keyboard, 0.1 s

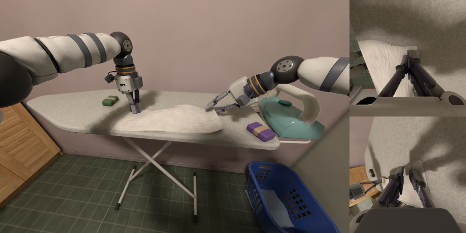R 153 240 401, -60 71 37, 61 70 -37, 20. L -167 257 416, 0 100 -1, 14 1 99, 0. Camera 1155, 0 57 82, 100 0 0

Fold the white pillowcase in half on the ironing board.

-
